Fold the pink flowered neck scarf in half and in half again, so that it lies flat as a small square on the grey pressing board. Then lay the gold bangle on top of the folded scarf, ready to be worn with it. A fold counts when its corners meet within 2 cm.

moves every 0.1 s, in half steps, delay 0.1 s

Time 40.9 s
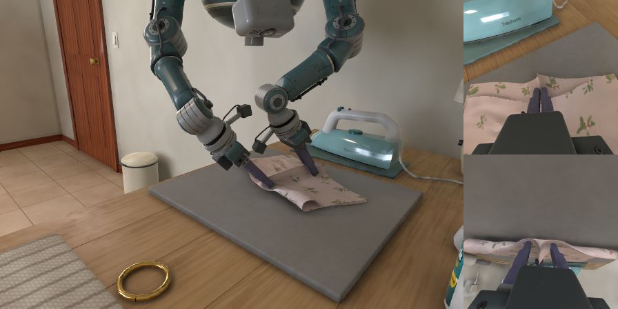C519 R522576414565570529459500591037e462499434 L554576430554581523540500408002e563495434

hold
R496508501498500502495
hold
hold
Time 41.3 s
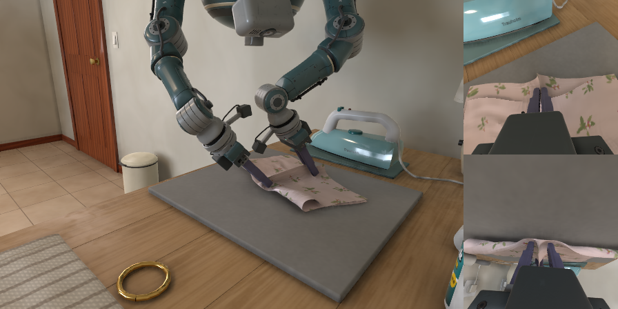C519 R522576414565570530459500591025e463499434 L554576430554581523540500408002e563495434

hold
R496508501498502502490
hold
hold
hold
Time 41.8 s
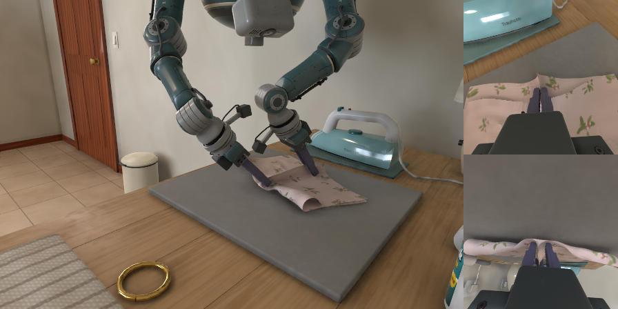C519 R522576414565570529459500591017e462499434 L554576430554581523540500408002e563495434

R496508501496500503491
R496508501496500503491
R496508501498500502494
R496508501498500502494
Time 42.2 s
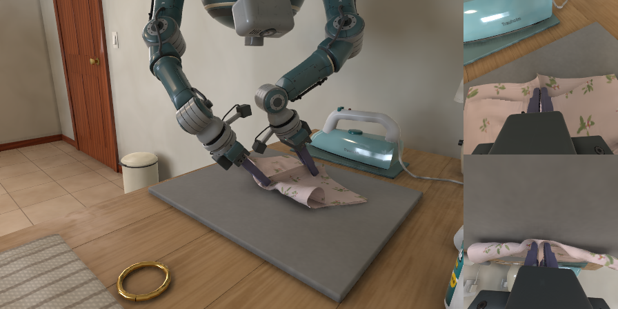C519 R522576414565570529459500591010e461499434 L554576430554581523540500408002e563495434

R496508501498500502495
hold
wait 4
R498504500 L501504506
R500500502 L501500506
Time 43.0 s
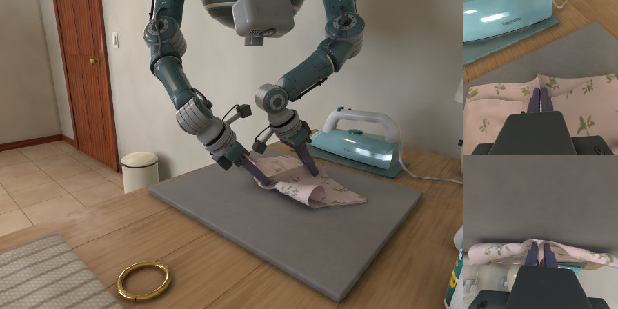C519 R522576414565570529459500591010e462499434 L554576430554581523540500408002e563495434

R500496502 L501498504
R500494500 L500494502
R498490498 L500490500
R500486500 L500486500
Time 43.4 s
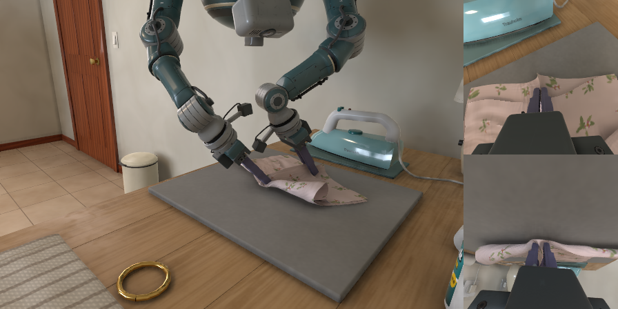C519 R522575414565571529459500591009e459499434 L554576430553581523539500408002e564494434

R500482500 L502482500
R498480498 L502480500
R498486498 L502486502
hold
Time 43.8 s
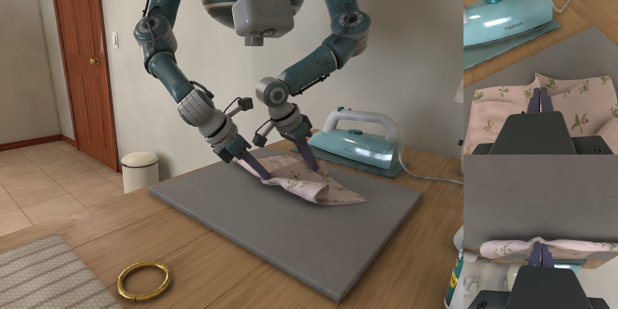C519 R522571414565571528459501591002e455497434 L554572430553581523539500408002e566493432

hold
R498500500
hold
hold
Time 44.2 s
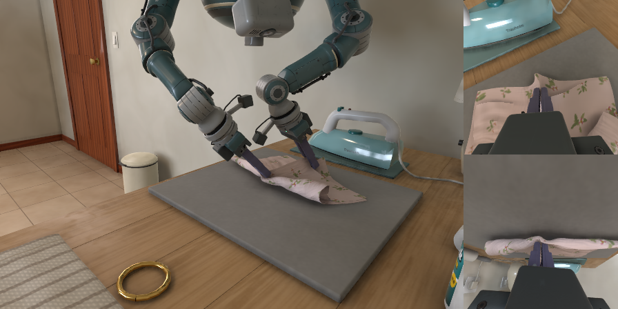C519 R522571414565571529459500591002e455497434 L554572430553581523540500408002e566493432

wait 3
R499496504505500503500 L501496504505498503500
R497488510511498507500 L501488510511496507500
R499472522517496510500 L503472522518494512500
R501458534522496511500 L502458532522494513500
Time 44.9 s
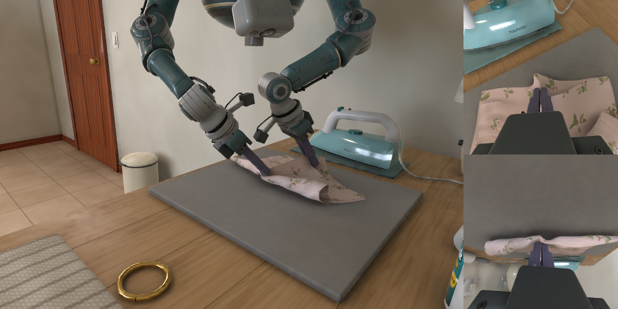C519 R522569416563571532459495591002e455497433 L554570432551582528541505409002e567492432

R498444547524500513500 L504442542524496515500
R495434553524502513500 L502432546526502513500
R492426558526504515500 L499428549528504514500e539464487
R490426560528506514500 L497428551530506514500e528456480
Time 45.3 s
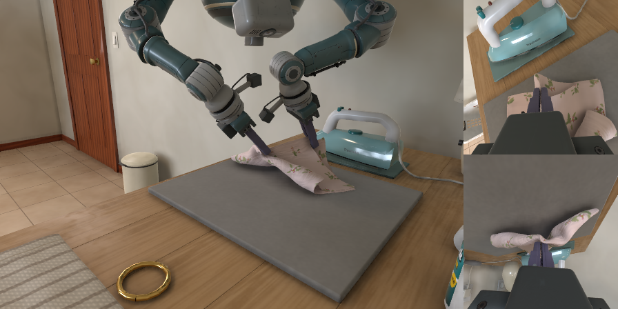C519 R522556426556570544461476589002e448492431 L554557441542580543539526412002e578487430

R488428562530508514500 L495428551532506516500e524458483
R487432564532508514500 L493430553532508516500e518464487
R486442556528508512500 L492444547530508512500e511476492
R486454546523506509500 L493456539523506509500e505486495
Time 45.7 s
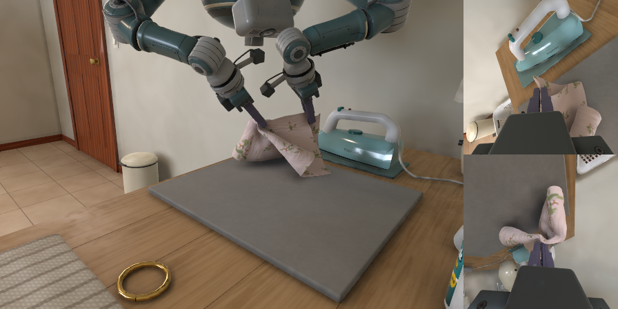C519 R520545436554566553468458585002e442489430 L553545449537575555532545417002e582481428

R490474530515504506500 L495476523515504506500
R496488513
L500500500502500500500
L500502500
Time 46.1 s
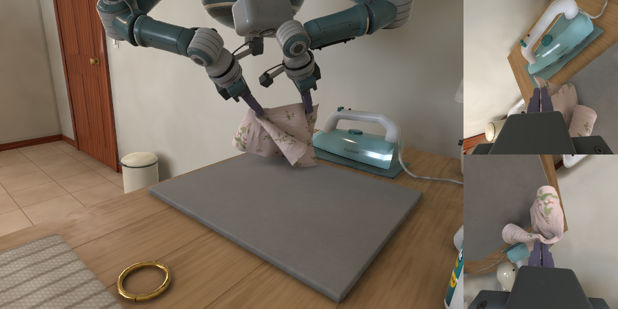C519 R519540441553563557471450582002e439487431 L552540453535572560529553420002e583479427

hold
hold
hold
hold
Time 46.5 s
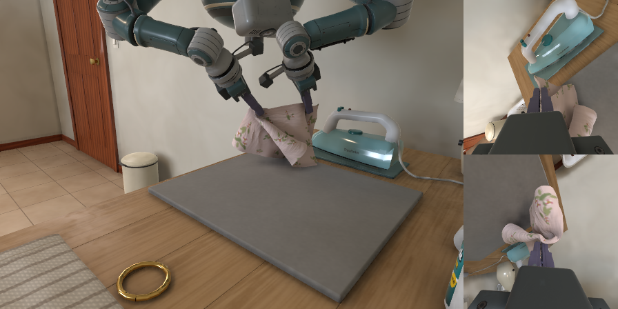C519 R519540441553563557471450582002e439487431 L552540453536571560529553420002e582479427

hold
hold
hold
hold
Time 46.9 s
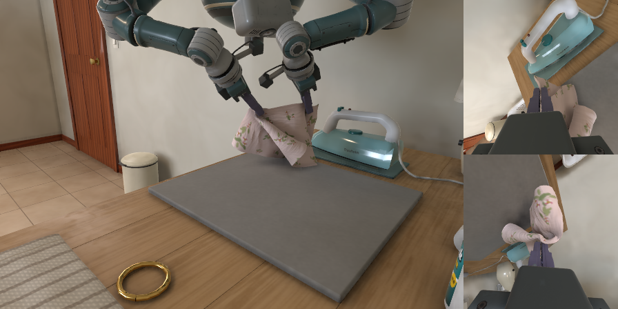C519 R519540441553563557471450582002e439487431 L552540453536571560529553420002e582479427

hold
hold
hold
hold
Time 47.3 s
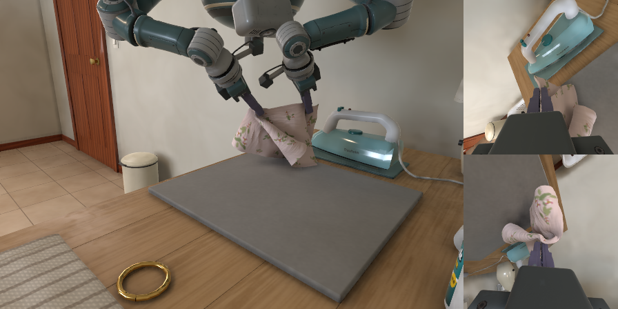C519 R519540441553563557471450582002e439487431 L552540453536571560529553420002e582479427

hold
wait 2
R495496497496498501500 L496494501505500503500
R491488493492494503500 L492486499511498507500
R484480486487490506500 L483478496517494510500e497490494
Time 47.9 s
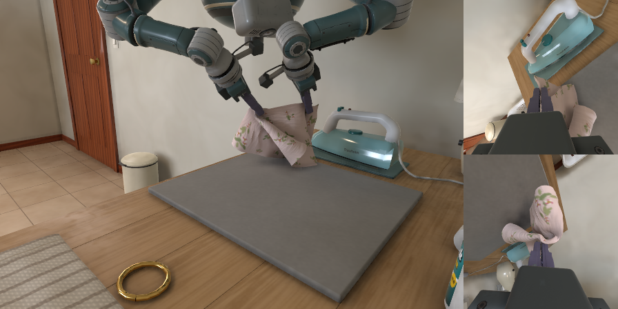C519 R518539441553564557471451582002e439486430 L552540453535571562528555421002e582479427

R481474482481484509500 L479472495519492509500e492484489
R479472481477482511500 L477470495519492509500e493486491
R481474482478482513500 L479472497519490509500e495492495
R482478484480482515500 L481476497517490508500e496498499
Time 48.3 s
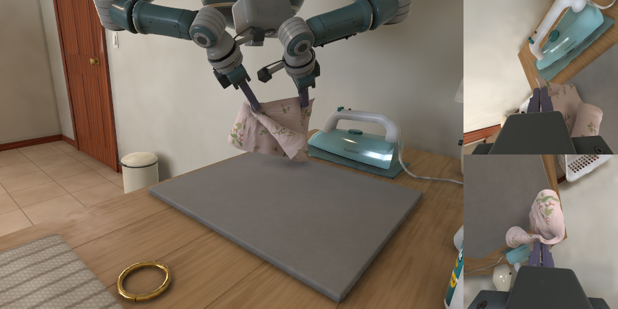C519 R515535438544572553466459584002e438482427 L548535453528565570528564429002e581477426

R482482484480482517500 L481478497515492508500
R482484484480482519500 L482480498513492506500
R482486486481484521500 L482484498511492507500e495496497
R482488486481484521500 L484486498511492505500e493492495
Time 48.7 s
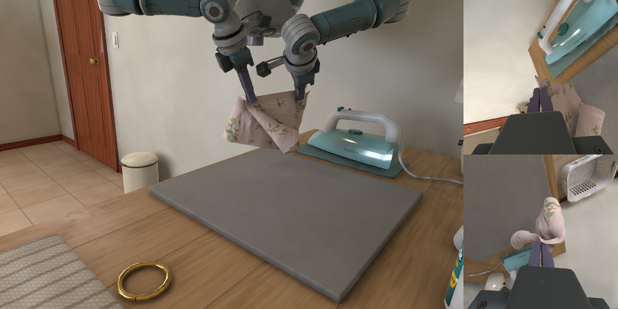C519 R512531435528584546459467585002e442474422 L544530452519558579529574439002e580476425

R482490486481484523500 L485488496509494505500e493490493
R484492486483484523500 L485490496506494503500
R484494486483484525500 L485494496505492503500
R484494486483486525500 L486496498505492503500
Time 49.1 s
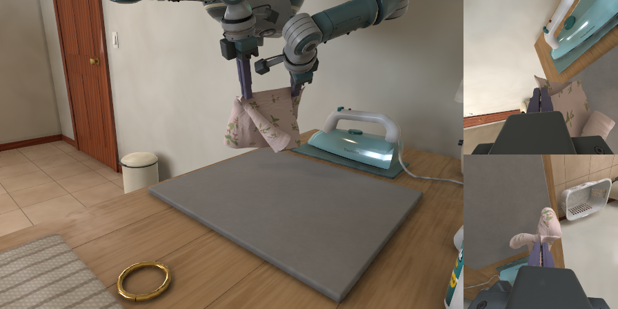C519 R509529433513591539456471585003e447471419 L541528451515555582529577444002e579475424

R484496488485486524500 L486496498502492502500
R486498490489488520500 L488498498
R491500491490492516500 L492500497500496500500
R495502495495496509500
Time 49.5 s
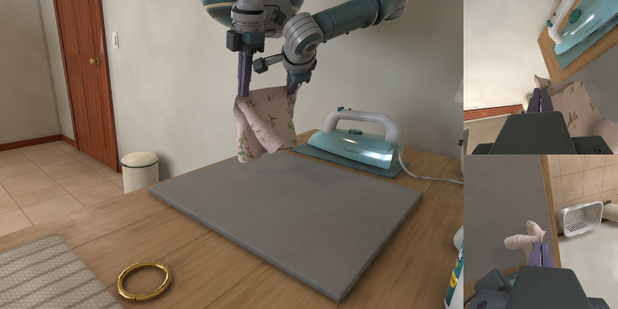C519 R507528430496595530452472583002e453467417 L538527450510553584531578446002e578475424

hold
R498502500500498502500
hold
R498500500
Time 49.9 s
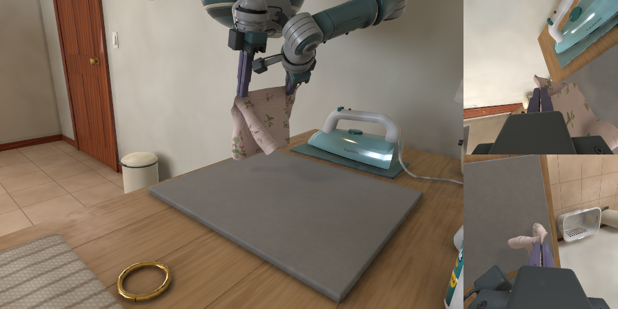C519 R506528430492596528452472583002e456466416 L537527450509553584531579447002e578475424

hold
hold
hold
hold
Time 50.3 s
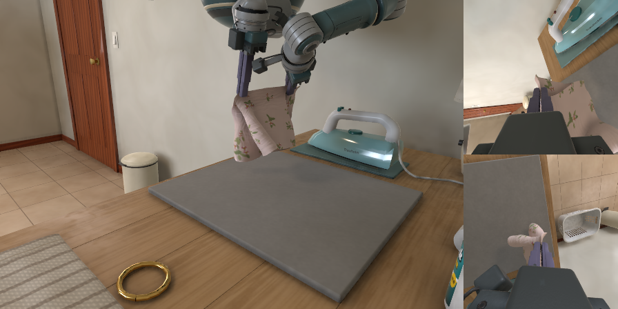C519 R506528430492596527451472583002e455466416 L537527450509553584531579447002e578475424

hold
hold
hold
hold
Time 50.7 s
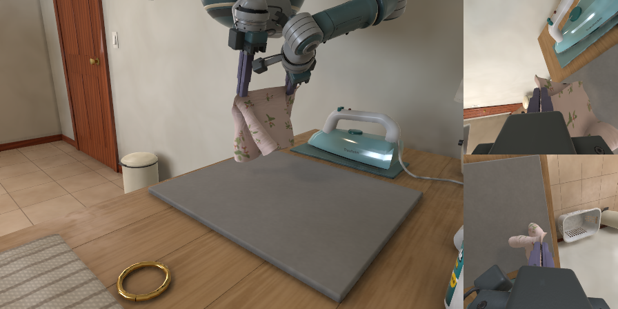C519 R506528430492596527451472583002e455466416 L537527450509553584531579447002e578475424

hold
hold
hold
hold
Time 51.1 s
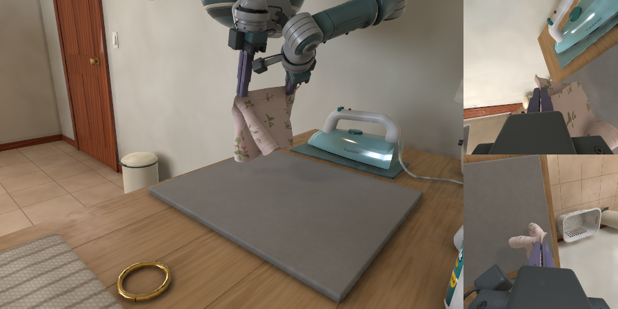C519 R506528430492596527451472583002e455466416 L537527450509553584531579447002e578475424

hold
hold
hold
hold
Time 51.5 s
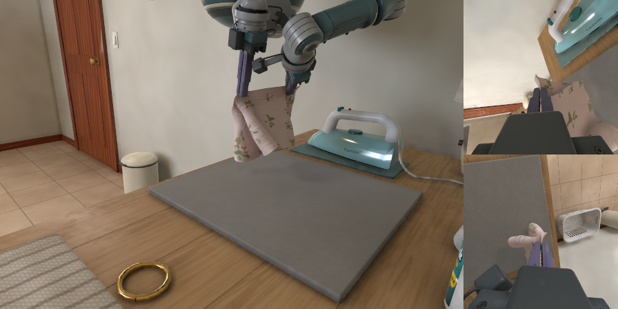C519 R506528430492596527451472583002e455466416 L537527450509553584531579447002e578475424

hold
hold
hold
hold
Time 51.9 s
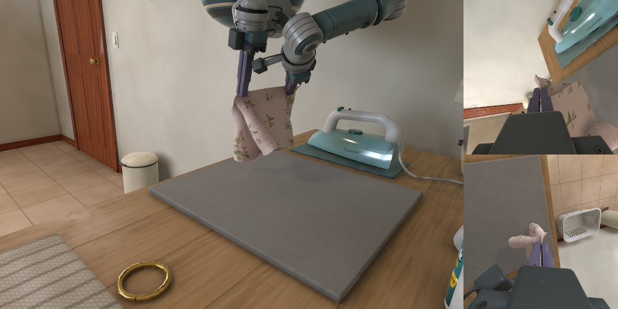C519 R506528430492596527451472583002e455466416 L537527450509553584531579447002e578475424

hold
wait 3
R488504486496492499500 L487502494500494498500
R479508467492482497500 L470504484500486498500
R466510446488472498500 L448508475497478496500
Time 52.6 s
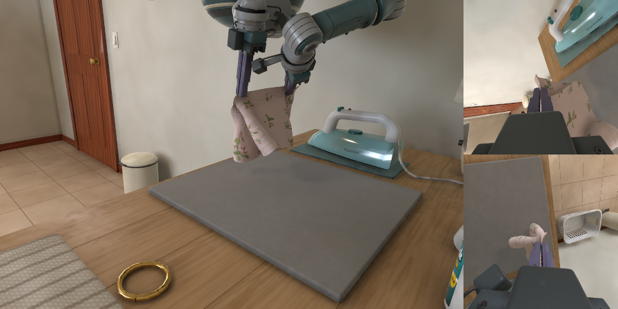C519 R504528427492597525447475581002e454465416 L535528449506553584534578448002e576476424

R463510436483468496500 L440510472497472494500
R461508435481464497500 L431510471497468492500
R463508436481464495500 L431508471497468492500
R466506440481464497500 L432506473495468493500
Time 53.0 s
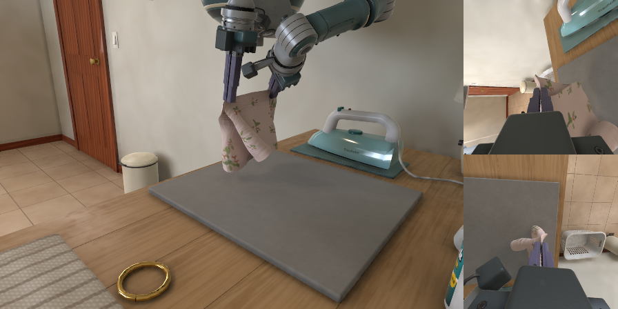C519 R498530416491599513431484571002e450464417 L524529444494555583545576454002e571477423

R466506442479464495500 L430506473495468493500
R469504448479464495500 L430504475497466492500
R469502452479464495500 L428504476497466492500
R471500453479464495500 L430502477497466490500
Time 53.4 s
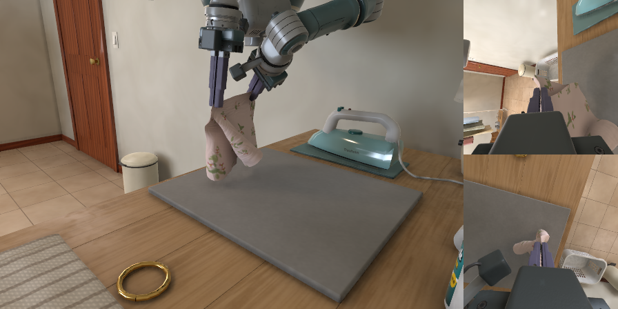C519 R491531405493600496414496551002e441462419 L509530438477558578560572464002e564477423

R474500457479466493500 L431502479497466490500
R474500461479466493500 L429500480497464490500
R477498465479466493500 L429498482497464490500
R478496469477466491500 L429498482496464488500
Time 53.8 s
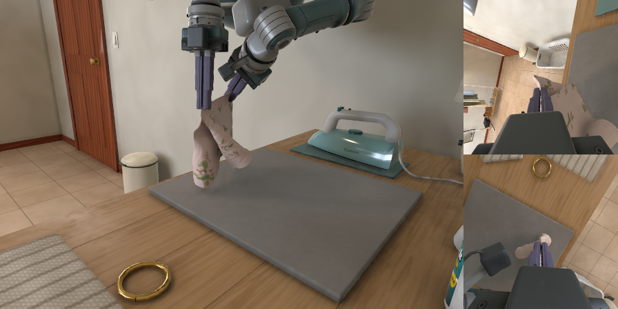C519 R486531398500599484405505532002e435461422 L497530435466561571570567476002e561477423

R478496473476468489500 L429496484496464488500
R479496477478468489500 L429496484498464488500
R481494478478470489500 L431496485498464488500
R484494484481474491500 L444496488499470490500
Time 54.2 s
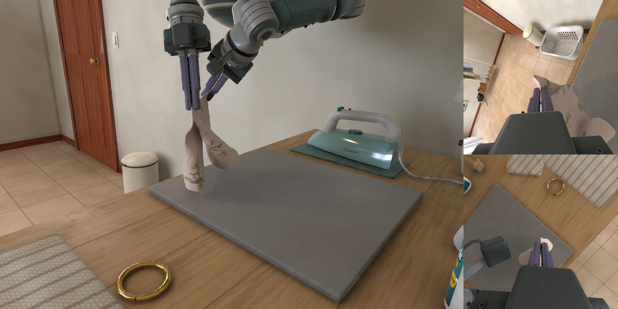C519 R482530393512595470401515509002e425461429 L484530431455566561579561492002e557475422

R488496489487482492500 L456496492499476492500
R495498495493490495500 L475498495
hold
hold
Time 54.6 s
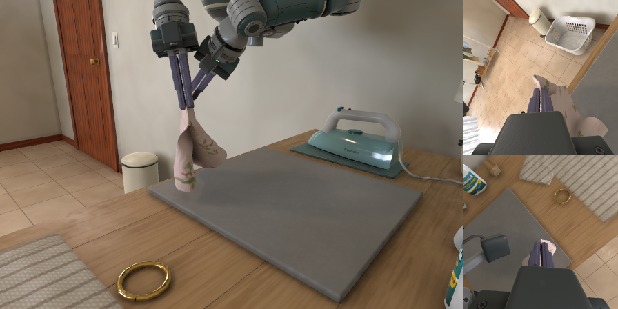C519 R480529391520592465402520496002e419461435 L476529430450569553582557503002e554474422

hold
L500498502
hold
hold
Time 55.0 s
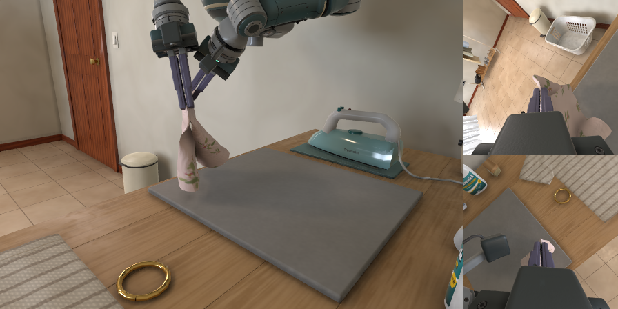C519 R480529391520592465402520497002e419461435 L476529430450568553582557503002e554474422

hold
hold
hold
hold
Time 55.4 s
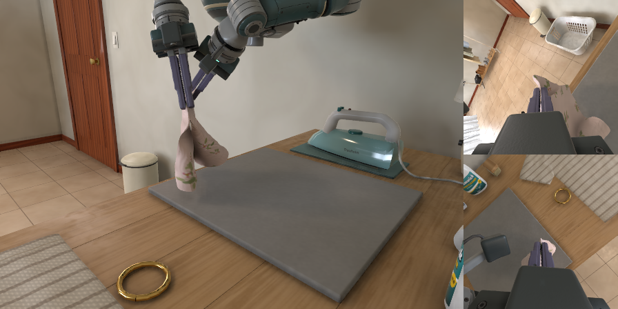C519 R480529391520592465402520497002e419461435 L476529430450568553582557503002e554474422

hold
hold
hold
hold
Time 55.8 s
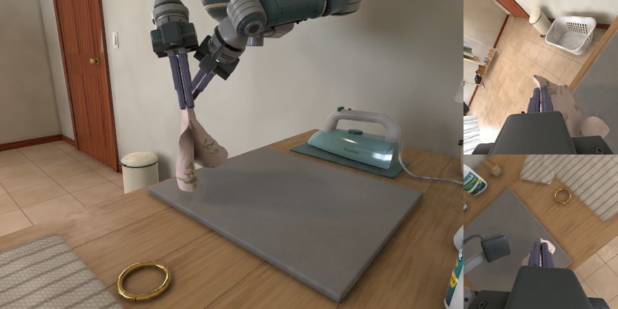C519 R480529391520592465402520497002e419461435 L476529430450568553582557503002e554474422

hold
hold
hold
hold
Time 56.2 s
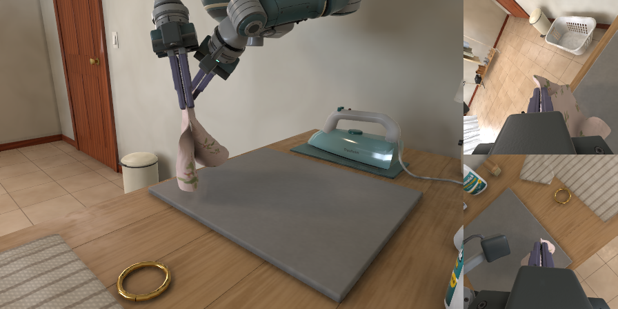C519 R480529391520592465402520497002e419461435 L476529430450568553582557503002e554474422

hold
hold
hold
hold
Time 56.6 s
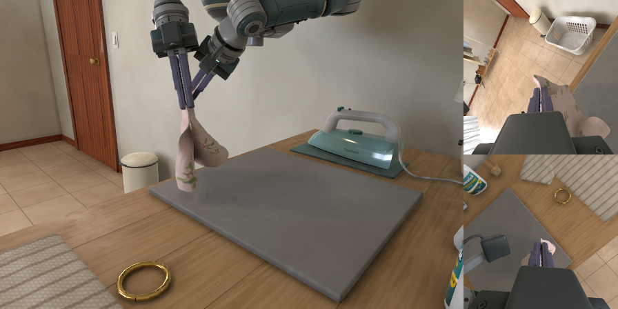C519 R480529391520592465402520497002e419461435 L476529430450568553582557503002e554474422

hold
hold
hold
hold
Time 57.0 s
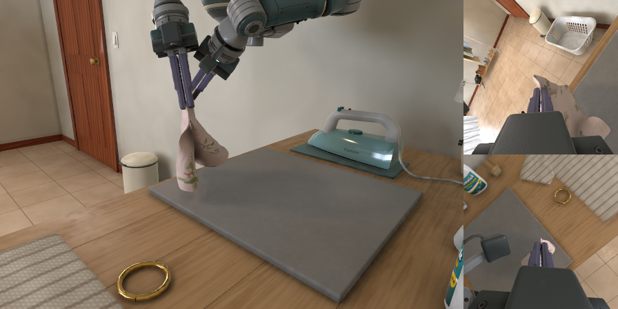C519 R480529391520592465402520497002e419461435 L476529430450568553582557503002e554474422

R505500491497494506500 L497498492499494504500
R512500486498486514500e526488472 L496498484497486510500
R521500477499478520500 L492498475496476517500
R525498474499474524500 L490498469495472521500
R524498472500472526500 L489498463491468523500
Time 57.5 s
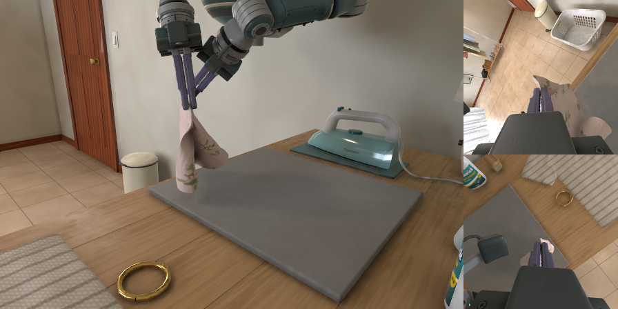C519 R482529389516593467402513488002e423459430 L475529427442566548578563509002e559475422

R524498470498472529500 L489496461489468524500
R522500471496472529500 L488496459489468526500
R520498471494472529500 L486496458489470526500
R518498471492474527500 L486496458489470526500
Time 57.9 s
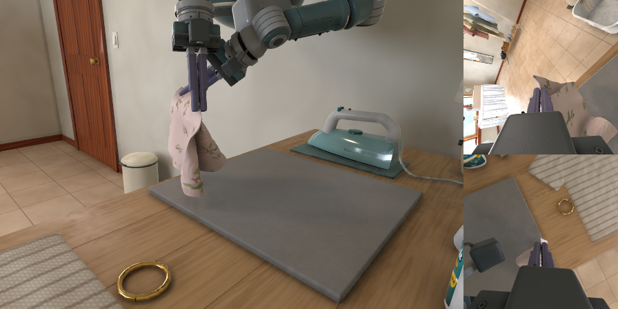C519 R487529383503595468406492467002e437457421 L473528418421556527561576521002e569481425

R518498469490474528500 L486496454487470524500
R516498468488474528500 L487498451485470524500
R513498466486474528500 L485498450485472524500
R511500466484476528500 L485498450483474525500
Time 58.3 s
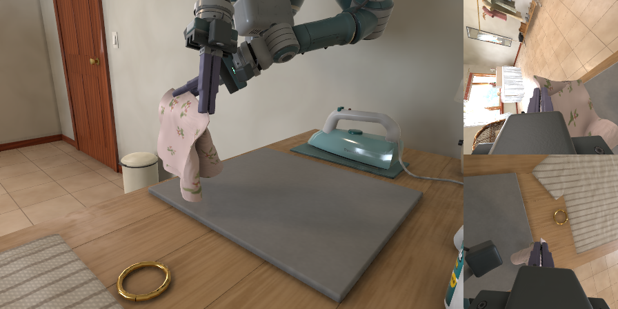C519 R490529378493593463415475454002e444456418 L470527411411545509545586524002e572485428

R509500466482478529500 L483496448483476525500
R505500465480478527500 L480498446481476525500
R503498463478478527500 L478498444481478525500
R497500462477480525500 L478500444479482523500
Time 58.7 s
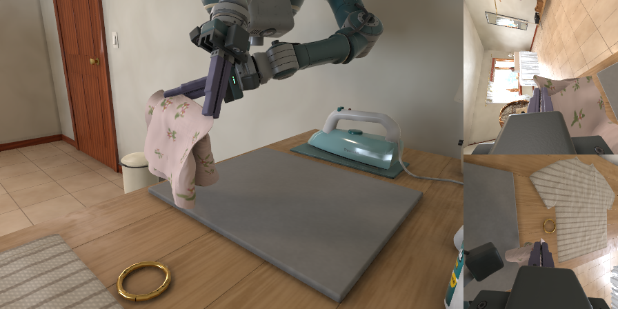C519 R492529371482585451430454446002e453456415 L467526400405529489526594520002e570495435

R495500462477482523500 L480500446481486521500
R494502469478486519500 L482502456482490519500
R495500476482488515500 L483502468488492514500
R496500486 L490502485493496507500
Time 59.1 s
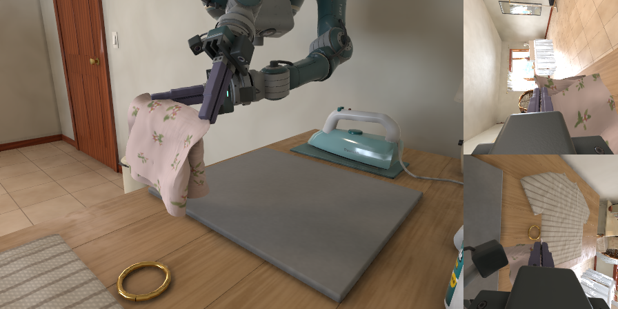C519 R491529364476573437446436446002e458457415 L463526390404513477511599510002e557502443

R497498494496498503500 L495500495
R500500498
hold
hold
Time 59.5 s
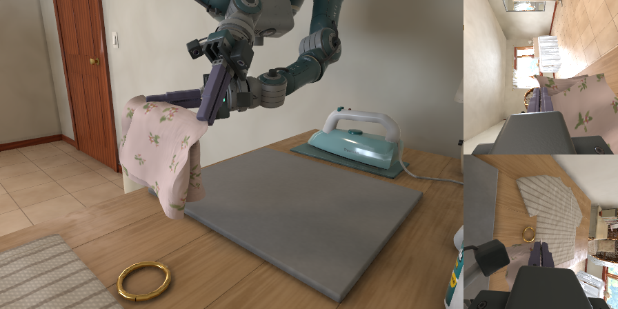C519 R490529362475570433450431447002e459458415 L462527388404509475507599507002e553502443

L498500502500500502500
hold
hold
L500498500
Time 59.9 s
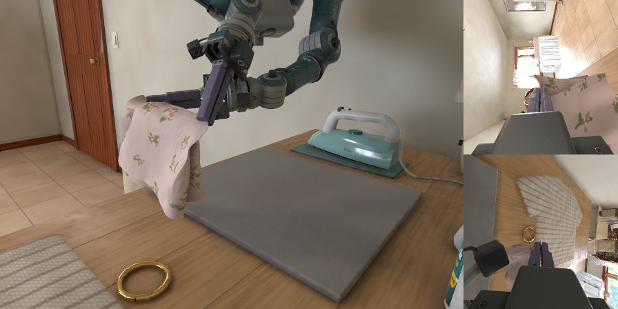C519 R490529362475570433449432447002e459458415 L462527388404508475507600507002e552502443

hold
hold
hold
R500500500
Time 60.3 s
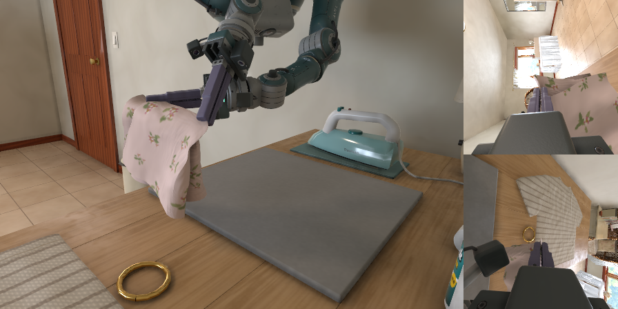C519 R490529362475570433449432447002e459458415 L462526388404508475507600507002e552502443

hold
hold
hold
hold
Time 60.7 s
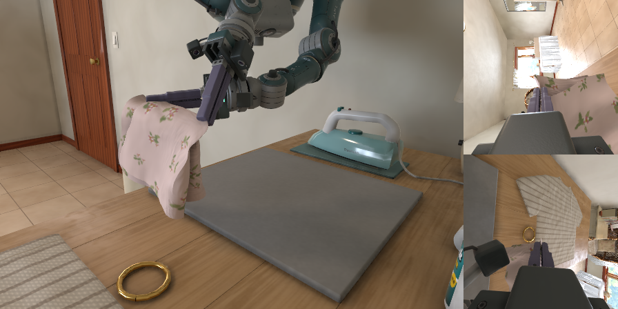C519 R490529362475570433449432448002e459458415 L462526388404508475507600507002e552502443

hold
hold
hold
hold
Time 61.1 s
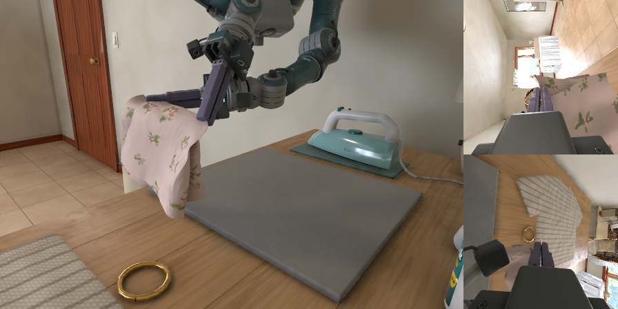C519 R490529362475570433449432448002e459458415 L462526388404508475507600507002e552502443

hold
hold
hold
hold
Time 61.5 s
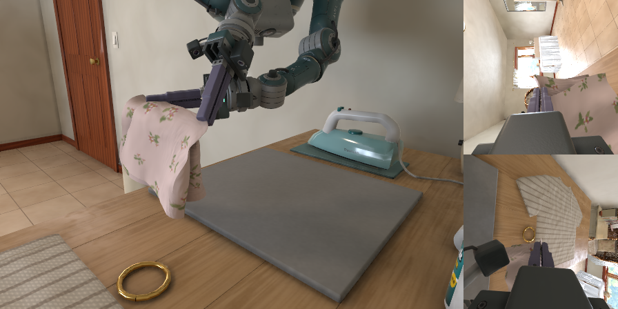C519 R490529362475570433449432447002e459458415 L462526388404508475507600507002e552502443

hold
hold
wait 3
R504500501 L502502502
R519506509 L519506507
